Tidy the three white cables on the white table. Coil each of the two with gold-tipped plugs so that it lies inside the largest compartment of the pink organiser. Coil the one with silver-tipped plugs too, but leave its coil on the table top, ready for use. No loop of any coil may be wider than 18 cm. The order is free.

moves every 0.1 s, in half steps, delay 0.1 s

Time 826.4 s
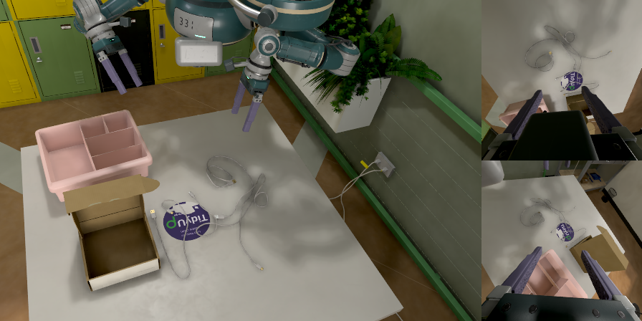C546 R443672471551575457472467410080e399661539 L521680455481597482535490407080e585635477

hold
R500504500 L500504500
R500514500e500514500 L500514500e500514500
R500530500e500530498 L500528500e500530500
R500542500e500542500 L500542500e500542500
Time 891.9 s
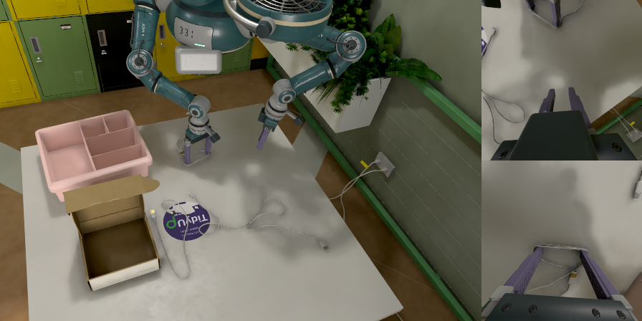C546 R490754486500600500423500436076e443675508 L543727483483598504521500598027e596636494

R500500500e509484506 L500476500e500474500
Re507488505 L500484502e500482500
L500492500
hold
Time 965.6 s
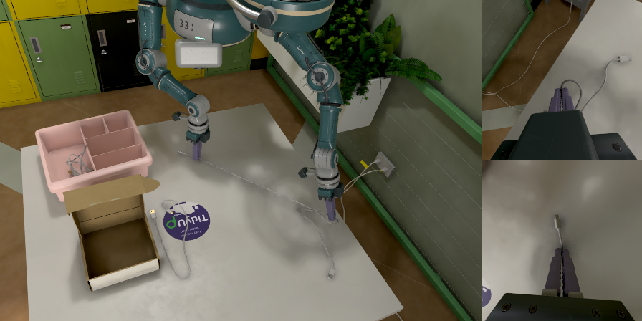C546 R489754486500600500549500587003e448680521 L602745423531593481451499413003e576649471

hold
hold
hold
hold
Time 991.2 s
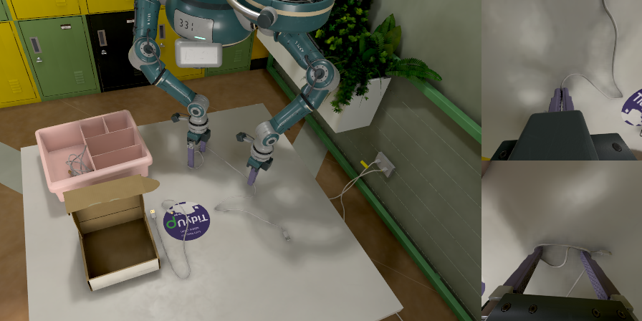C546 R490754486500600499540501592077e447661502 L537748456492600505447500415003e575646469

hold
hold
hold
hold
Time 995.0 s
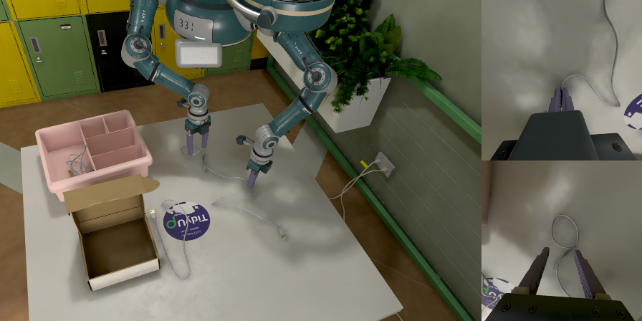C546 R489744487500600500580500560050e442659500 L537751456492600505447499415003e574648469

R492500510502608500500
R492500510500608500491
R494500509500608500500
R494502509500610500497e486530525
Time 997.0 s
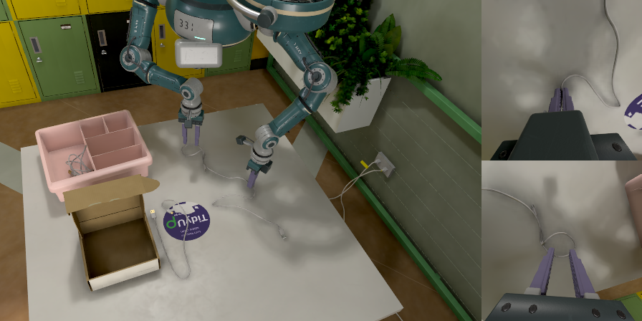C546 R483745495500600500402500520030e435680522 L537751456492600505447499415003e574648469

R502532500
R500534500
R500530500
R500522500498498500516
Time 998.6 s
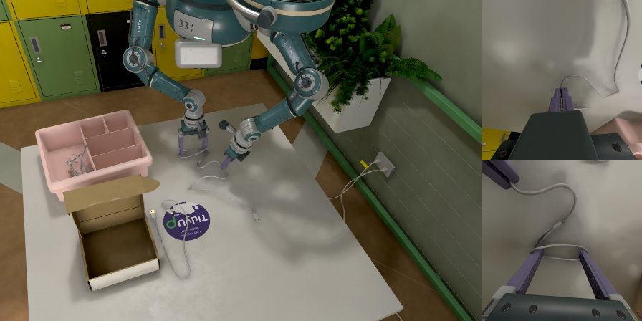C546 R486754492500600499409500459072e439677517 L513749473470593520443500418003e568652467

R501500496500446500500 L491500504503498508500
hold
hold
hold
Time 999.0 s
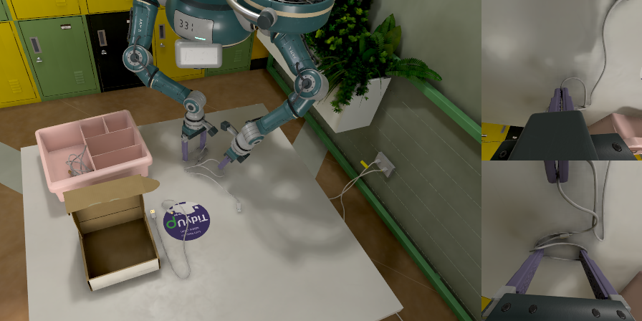C546 R486754491500600500433500426072e439674513 L511749474465591523444499417003e568653468

R500500500500500500500
hold
hold
hold
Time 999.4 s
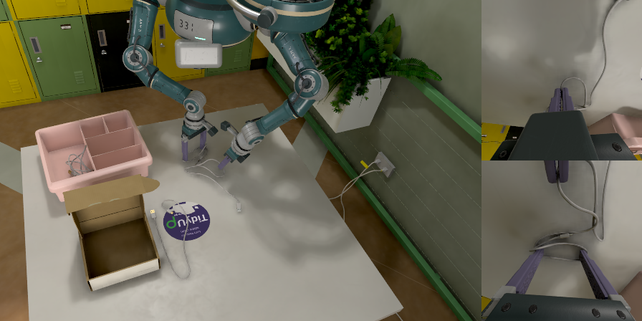C546 R486754491500600500433500426072e439674513 L511749474465591523444499417003e568653468

hold
hold
hold
R500502500500494500500 L523500490494498491500
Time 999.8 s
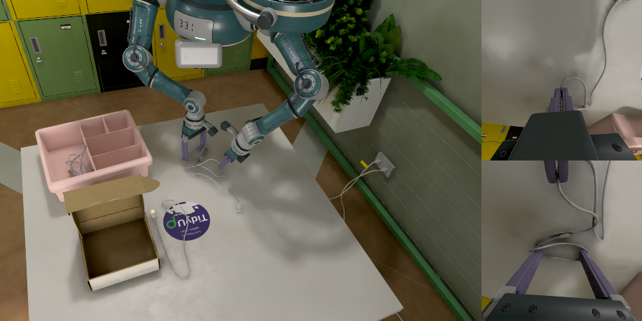C546 R486754491500600500433500426072e439674513 L511749474465591523444499417003e568653468

R500502500500488500500 L547498477489496484500
R500500500500484500500 L567496467485494476500
R498500500500484500500 L579496463485492472500
R498500500500484500500 L581496463483492473500
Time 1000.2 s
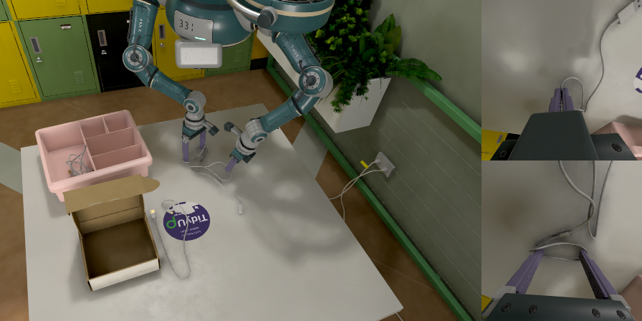C546 R486754491500600500438500421072e439674513 L520749470474595516446499416003e571650468

R500500500500484500500 L573496464483494475500
L554496472488496482500
L533498482494498489500
L522500488497500492500
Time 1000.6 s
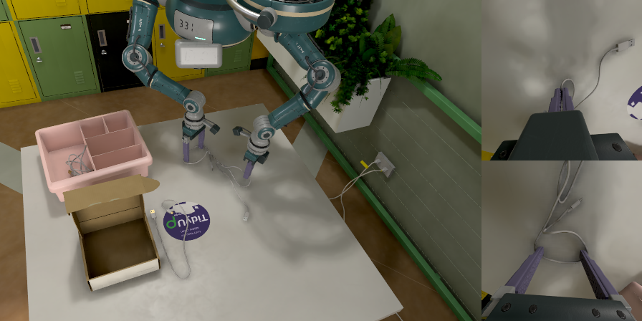C546 R486754491500600500446500416074e439673512 L535748463490599505450499413003e576647470

L517500491
hold
L506500497498500498500
hold
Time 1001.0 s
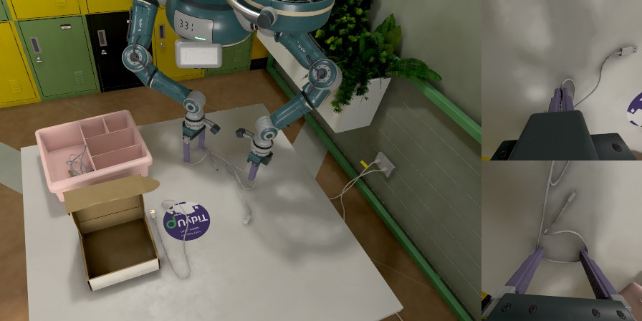C546 R487754491501600500446500416073e439673512 L538748461493600504450500413003e577646471

hold
hold
L498506500500500500500
L494514501502500502510
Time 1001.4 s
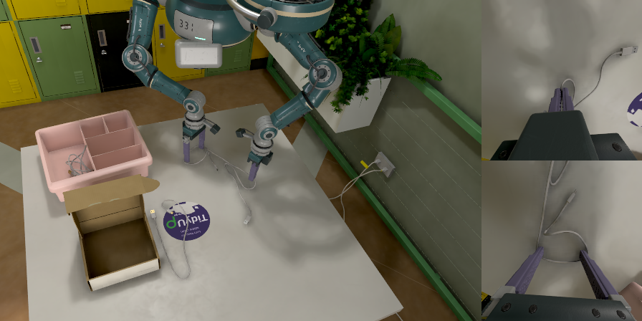C546 R487754491501600499446500416073e439673512 L538748461494600503450499413003e577646471

L494518501502500502509
L496516501500500500521
L498510500
hold
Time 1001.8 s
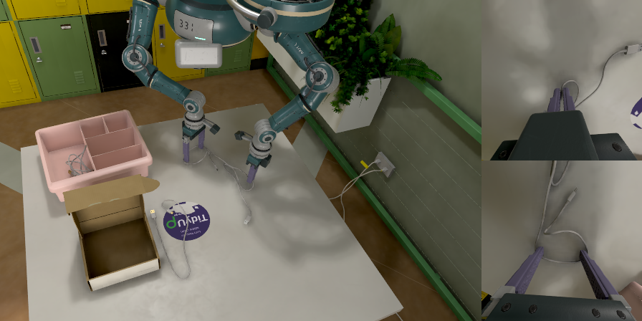C546 R486754491500600500446500416074e439673512 L537751461493600504450500413010e575648470

hold
hold
hold
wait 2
L500498500500500500503
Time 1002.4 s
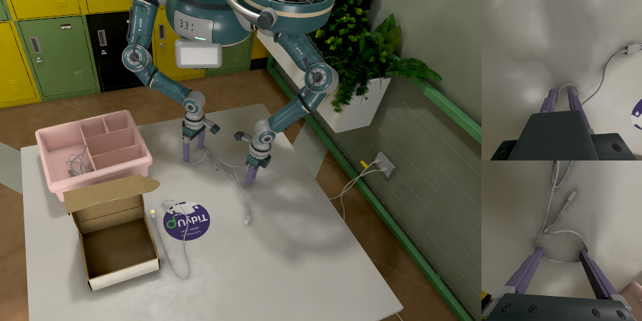C546 R486754491500600500446500416074e439673512 L537751461493600503450500413024e575649470

L500482500
L500466500500502500504e513476502
L495460495500510500500e508474497
L485464486498522498500
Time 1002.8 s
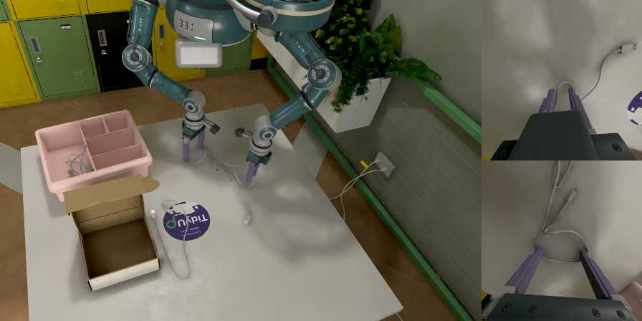C546 R486754491500600500446500416074e439673512 L537746461494600503449500414028e576646470

L473478476497538496500
L464492470495552497500
L459500465495560495500
L461502465495560495500
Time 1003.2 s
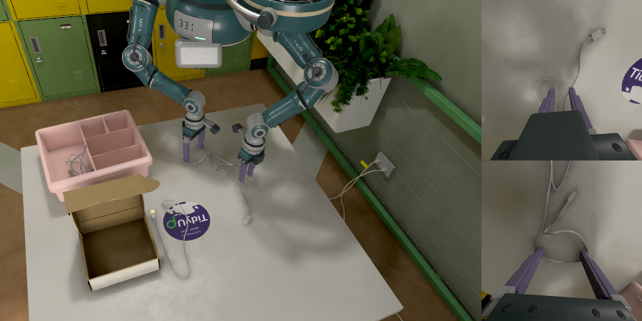C546 R486754491500600500446500416074e439673512 L531743456497600502425499434028e573644467

L464500468495552497500
L473500475495542497500
L483500487498526498500
L495500495
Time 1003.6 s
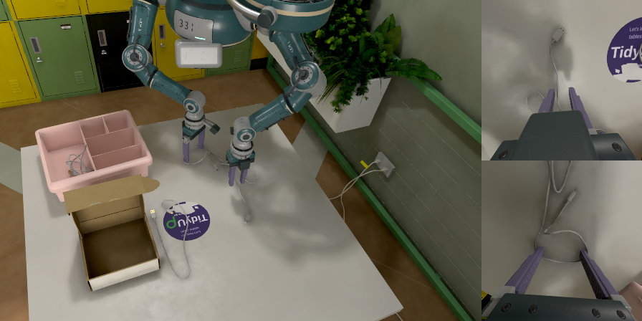C546 R486754491500600500446500416074e439673512 L524743450500600500406500465028e564645462

hold
hold
L509516504500502500500
L518530509500506500500
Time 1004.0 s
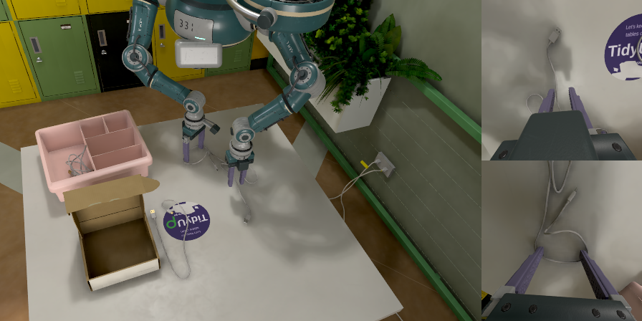C546 R486754491500600500446500416074e439673512 L524743450500600500406500466028e563645462

L518536509
L511534506500502500497
L504530501498502500497
L502524500
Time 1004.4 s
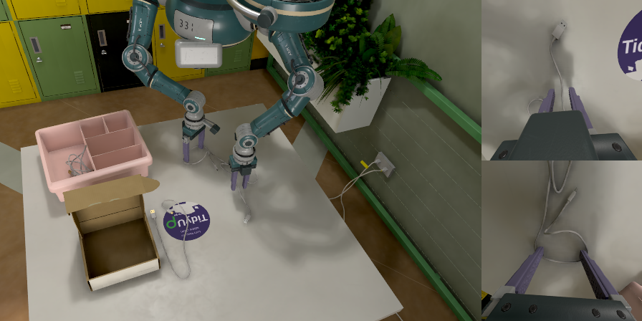C546 R486754491500600500446500416074e439673512 L527750451500600500405500469028e563648463

L500514500500500500500
L500504500500500500497
hold
L500498500500500500475
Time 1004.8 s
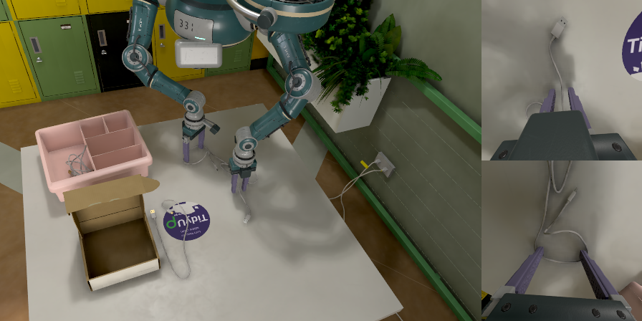C546 R486754491500600500446500416074e439673512 L527753451500600499405500470025e561651463

hold
L500500500
hold
hold
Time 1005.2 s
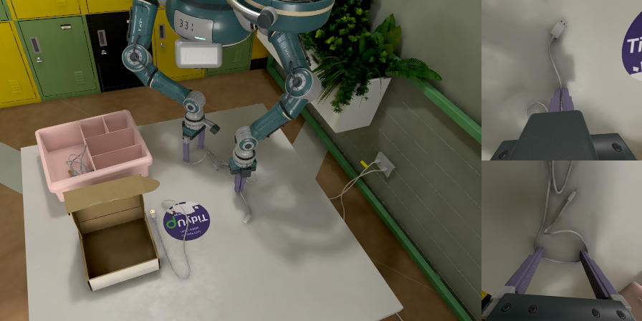C546 R486754491500600500446500416074e439673512 L527753451500600499405500470003e562650463

hold
L510496498500494500500
R498500500 L524494496500488500500
R496500501 L545488490500478500500
L559484487500470500500
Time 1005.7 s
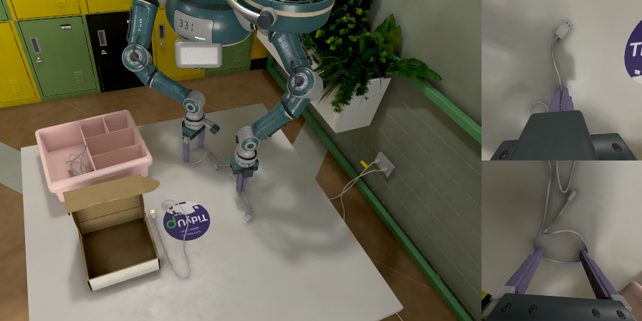C546 R486754491500600500446500416074e439673512 L529752451500600499406500467003e563650464

R498500498 L567484488500466498500
R498500498 L567488490497466496500
R496500501 L568492495495466495500e534484518
R496500501 L567496502493468493500e530486517
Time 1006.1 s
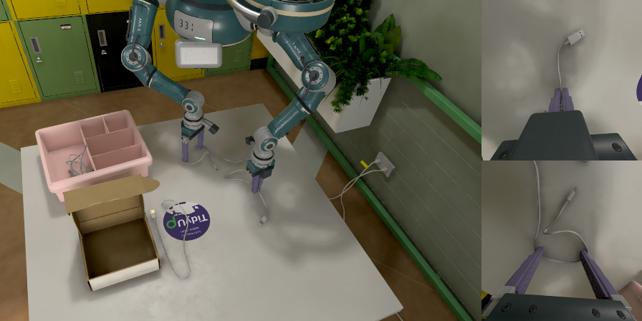C546 R485754491500600500446500416074e438673512 L543749448501600499417500444003e573646467

L570500503492466491500
R496500501 L570502503492466491500
R496500501 L570500503492466491500
L568500504492466491500
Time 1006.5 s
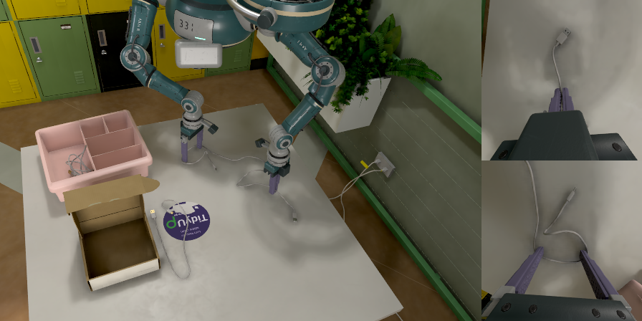C546 R485754491500600500446500416074e437673512 L558749449507600494433501425003e579644472

L572500503492466489500
L573500501492470489500
R498500500 L577498490494478489500
L585498476494486487500
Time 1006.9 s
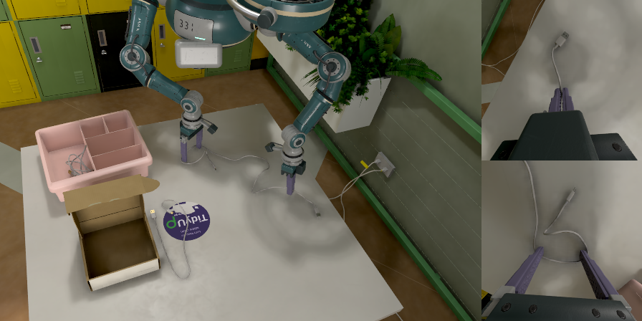C546 R484754491500600500446500416074e437673513 L571749449515599492451500413003e583643476

L591496465491492483500
L592496460491498483500
L588496459493500485500
L577496463494500487500
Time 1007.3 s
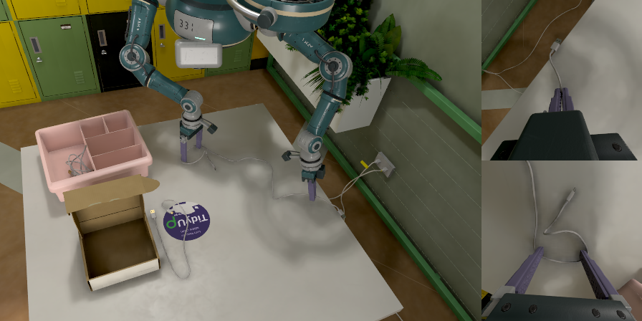C546 R484754491500600500446500416074e437673513 L592748443527596487459499409003e584643477

L564498470496500489500
L549500477496502491500
L530500484
L519500492497500496500
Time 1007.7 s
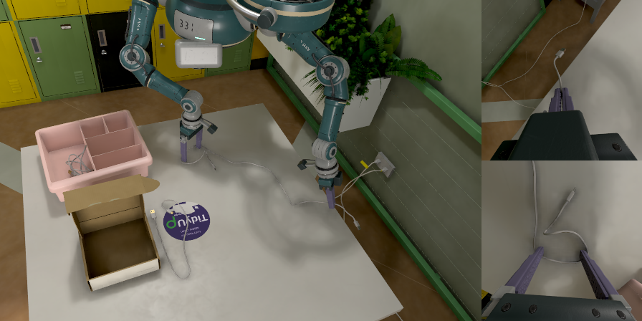C546 R484754491500600500446500416074e437673513 L606748436534593484459500409003e582645476

L509500496
hold
hold
hold
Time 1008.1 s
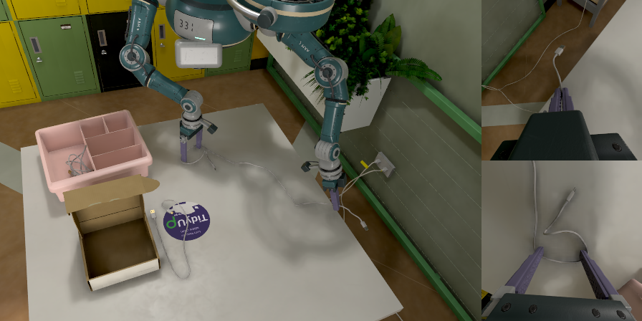C546 R484754491500600500446500416074e437673513 L608748435536592483459499409003e582646476

hold
hold
hold
R500500500500466500500
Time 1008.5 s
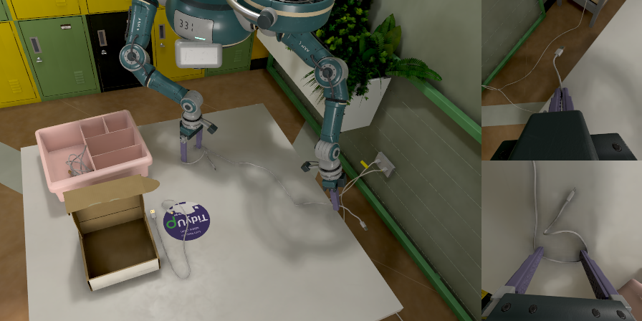C546 R484754491500600500446500416074e437673513 L608748435536592483459499409003e582646476

R500500500500436500500
R500500500500432502500
R500500500500442500500
R500500500500452500500
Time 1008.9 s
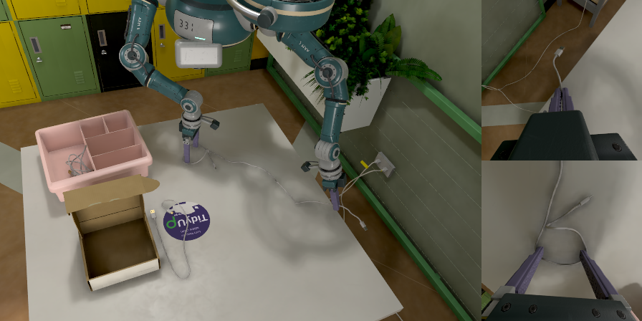C546 R484754491500600500478500402074e437671510 L608748435536592483459499409003e582646476

R498500500500462500500
R500500500500478500500
hold
hold
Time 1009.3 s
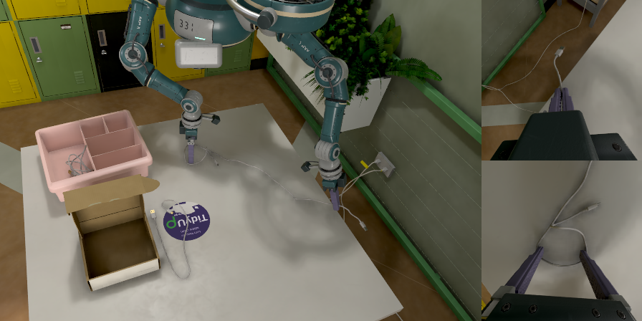C546 R484754491500600500506500400074e437670509 L608748435536592483459499409003e582646476

hold
hold
hold
hold
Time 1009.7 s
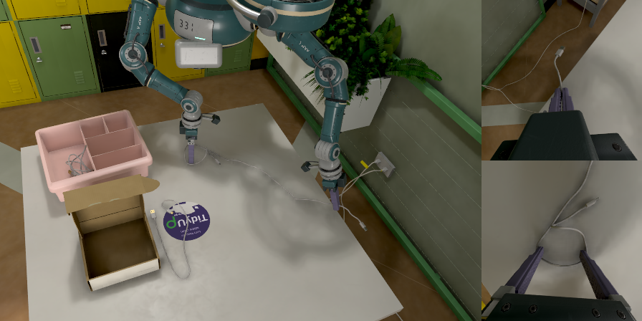C546 R484754491500600500506500400074e437670509 L608748435536592483459499409003e582646476

hold
R502500500500460500500 L498500500
R504500497500420500500 L494500499500500502500
R505500493500402500500 L487500496
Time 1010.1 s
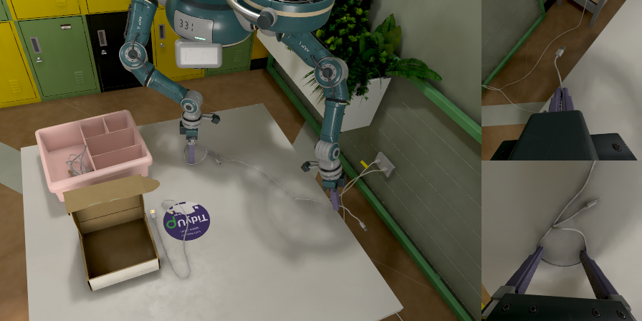C546 R484754491500600500516500401074e437669508 L608748435536592483459499409003e582646476

R505500493500398502500 L484498493502502502500
R505500495500396502500 L484500491503502504500
R505500495502396500500 L488500490501502504500
R507500495502396500500 L486500492500502502500
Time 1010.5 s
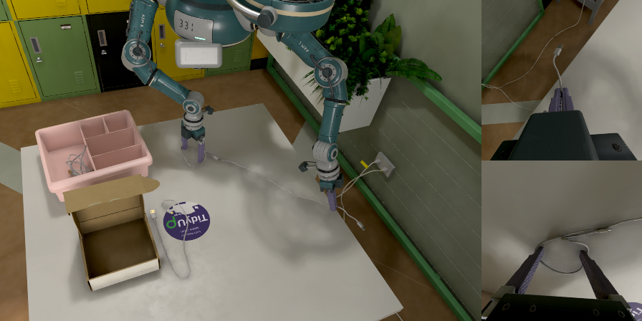C546 R485754490500600500579500438074e440665504 L605748434534593484458500409003e581646475

R507500493500394500500e511494496 L482500493500504502500
R505500493500394500500e505504503 L479500494503502504500
R505500495500396500500e505504503 L473500497503502504500
R505500495500398500500e507504503 L468500502503502506500
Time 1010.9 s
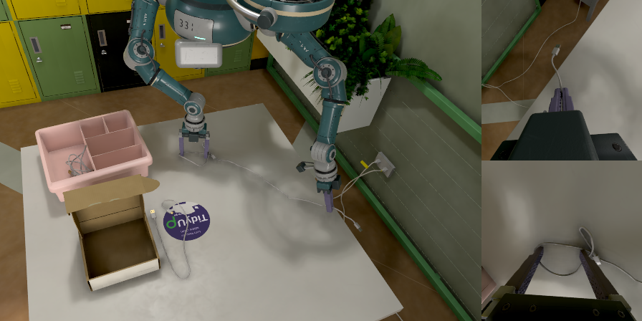C546 R487754488500600500599500511074e443663503 L602748433531594485457500410003e580646474

R507500495500396500500 L464502505503502506500
R505500495500394500500 L460502505503502508500
R505500493500404500500 L460502505503502508500
R503500495500438500500 L476500504
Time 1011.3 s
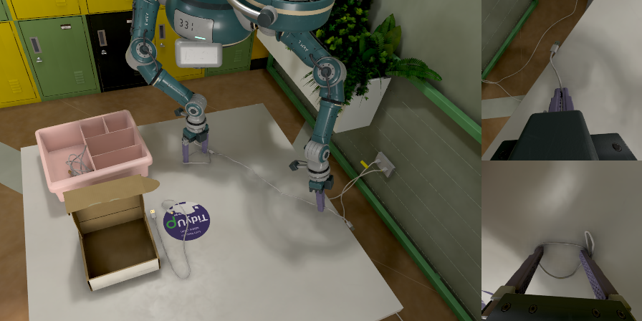C546 R488754487500600500564500576074e445662502 L594748433527595486455500411003e580645474

L492500503500502502500
R500500500500496500500
hold
hold
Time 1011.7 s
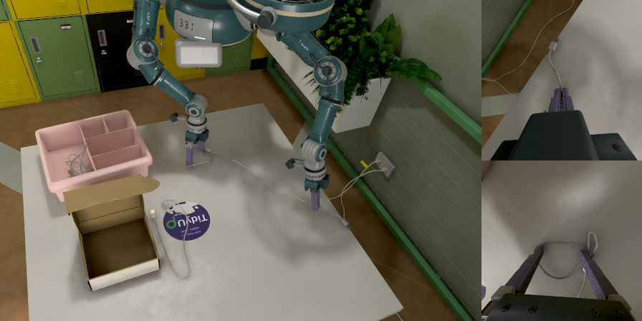C546 R488754487500600500541500591074e446661501 L591748434525596486454499411003e580645474

hold
hold
hold
hold
